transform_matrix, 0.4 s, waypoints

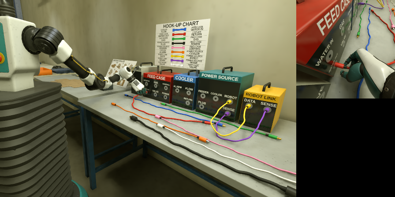R 594 -524 43, 56 -18 -81, -57 -79 -21, 7, tips 15 31 124, 15 63 125, 6 43 72, -10 41 62, -22 40 56. Base. Camera -706 -745 377, 95 13 -28, 14 -99 3
matrix: 0.602 -0.573 0.556 0.594 -0.583 -0.791 -0.184 -0.524 0.545 -0.213 -0.811 0.043; gripper: 0.007; thumb: 0.015 0.031 0.124; index: 0.015 0.063 0.125; middle: 0.006 0.043 0.072; ring: -0.010 0.041 0.062; little: -0.022 0.040 0.056
base: 0.000 0.000 0.000

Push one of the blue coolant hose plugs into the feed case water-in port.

matrix: 0.611 -0.566 0.554 0.584 -0.576 -0.797 -0.179 -0.521 0.543 -0.210 -0.813 0.056; gripper: 0.012; thumb: 0.015 0.028 0.125; index: 0.015 0.066 0.125; middle: 0.006 0.044 0.074; ring: -0.010 0.041 0.065; little: -0.022 0.039 0.059
